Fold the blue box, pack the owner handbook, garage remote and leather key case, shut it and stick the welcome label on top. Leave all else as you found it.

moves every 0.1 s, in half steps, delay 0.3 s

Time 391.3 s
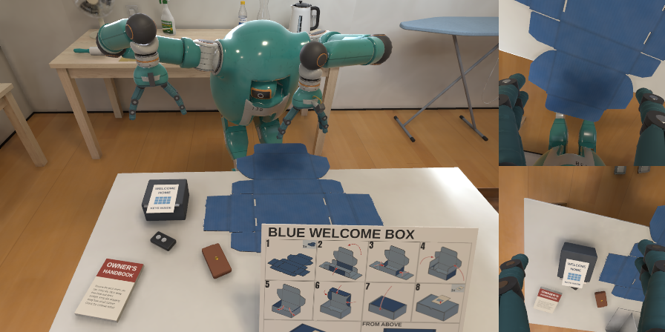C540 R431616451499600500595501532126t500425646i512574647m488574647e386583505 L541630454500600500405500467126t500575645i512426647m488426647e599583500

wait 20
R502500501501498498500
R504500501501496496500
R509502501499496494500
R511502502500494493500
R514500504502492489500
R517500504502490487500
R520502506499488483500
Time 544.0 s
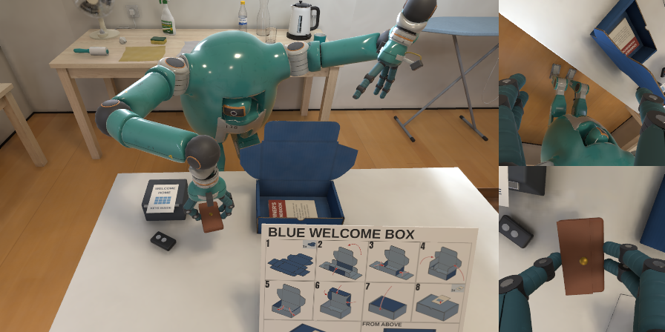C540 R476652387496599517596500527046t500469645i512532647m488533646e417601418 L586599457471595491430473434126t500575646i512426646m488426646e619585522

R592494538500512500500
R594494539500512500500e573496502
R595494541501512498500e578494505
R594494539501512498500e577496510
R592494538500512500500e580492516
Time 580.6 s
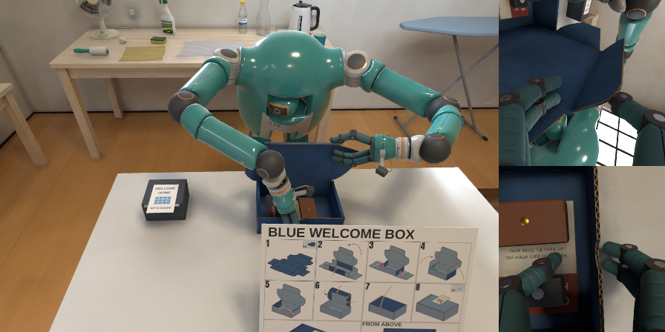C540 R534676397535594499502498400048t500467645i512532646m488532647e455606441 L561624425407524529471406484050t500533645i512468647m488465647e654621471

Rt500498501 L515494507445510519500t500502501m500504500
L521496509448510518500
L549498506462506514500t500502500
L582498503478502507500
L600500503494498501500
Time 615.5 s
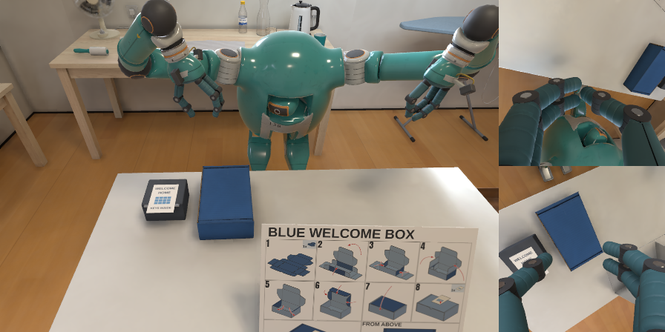C540 R471599425531595504591471469057t500457646i512531647m488532647e415586471 L606599430469595502412472462000t500503641i512494644m488494643e659586480

Rt500507498i500492498m500492498
Rt500505500i500499500m500499500
Rt500507499i500495499m500495499 Lt500501500 B499499501
Rt500513497i500492498m500492498 B498497502
Rt500500501i500502500m500502500 B497495503
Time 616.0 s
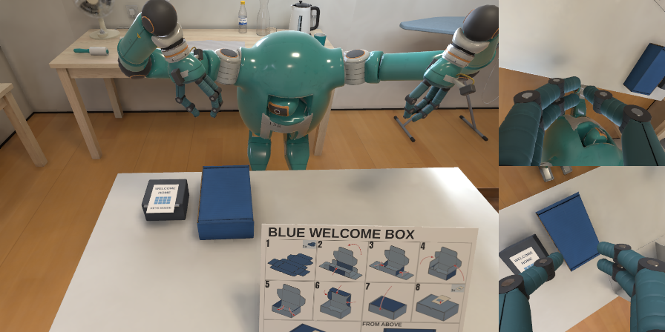C540 R471599425531595504591472469038t500470645i512525646m488525647e415586471 L606599430469595502412472462004t500511645i512490646m488490646e659586479

Rt500496501i500505501 B496493504
B495491506
B494489508
B493487509
B491485509
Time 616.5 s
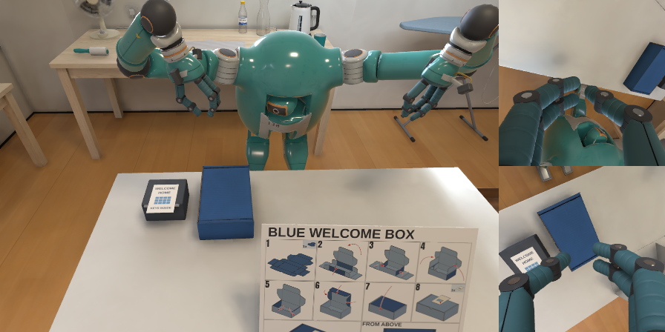C540 R470599425531595505591472470029t500476645i512522646m488522646e414586471 L605599431469595501412472461005t500512645i512490646m488489646e657586482

B490483510
B489482512
B488480514
B488478515
B487476515
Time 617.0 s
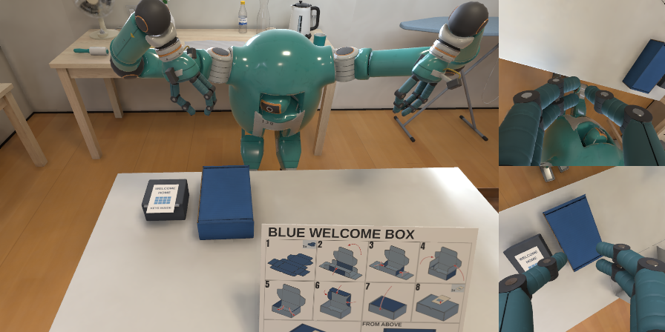C540 R467599427531595506592472473034t500474645i512525646m488525646e409586471 L601599438469595500414472458005t500512645i512490646m488489646e652586490

R498500499 B485475516
B484473517
B484472519
B484470520
B483469520
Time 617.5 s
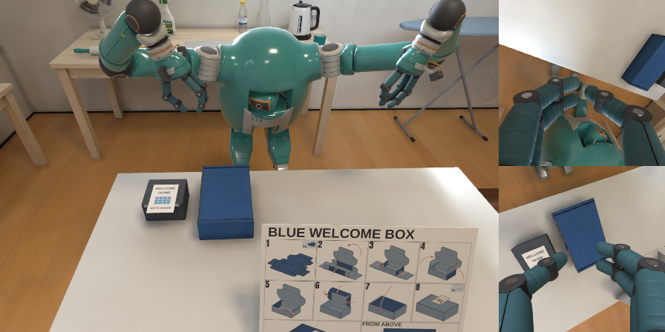C540 R461599430530595508594472479034t500474645i512525646m488525646e401586470 L594599448469595499416472453005t500512645i512490646m488489646e642586503

B481467521
B481467522
B480465523
B480464523
B479463524
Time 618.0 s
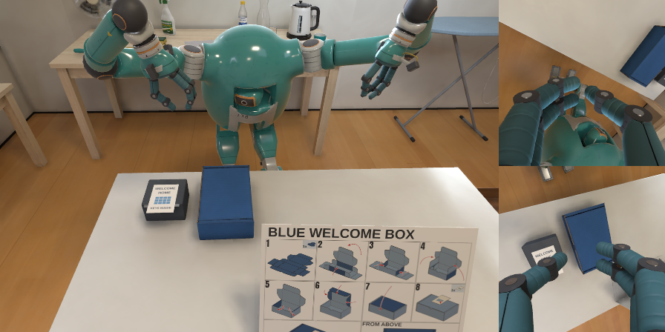C540 R453599433530595510595472486034t500474645i512525646m488525646e390586469 L584599461469595496420472447005t500512645i512490646m488489646e628586519

B479462525
B479462525
B478461525
B477460526
B477460526
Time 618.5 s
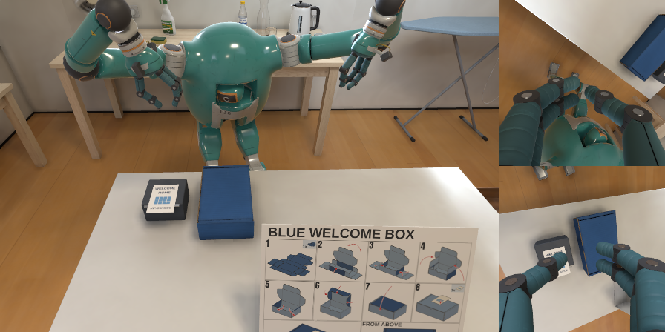C540 R442599436529595512596472494034t500474645i512525646m488525646e377586466 L571599476470595493425472440005t500512645i512490646m488489646e609586538

B478460526
B477459527
B477459527
B477458527
B477458526
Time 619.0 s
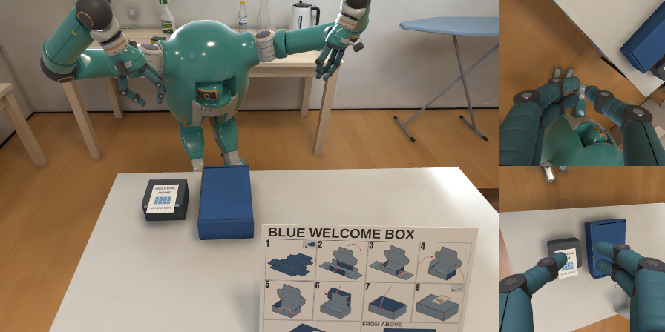C540 R431599438527595515596472504034t500474645i512525646m488525646e363586461 L555599491470595490431472433005t500512645i512490646m488489646e587586556

B477459526
B477460527
B478460526
B478460526
B478461525
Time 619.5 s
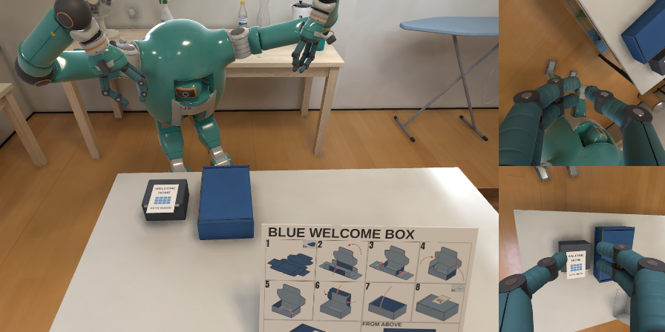C540 R419599439526595518595472513034t500474645i512525646m488525646e349586455 L537599504472595488439472426005t500512645i512490646m488489646e562586573

B478461525
B478462525
B479463525
B480463524
B480464523
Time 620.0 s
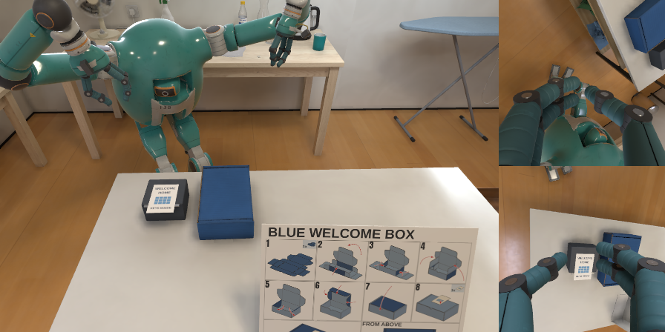C540 R407599439524595520593472523034t500474645i512525646m488525646e336586448 L519599516473595485446472421005t500512645i512490646m488489646e537586586

B480465523
B481467521
B482468521
B483470520
B483471519
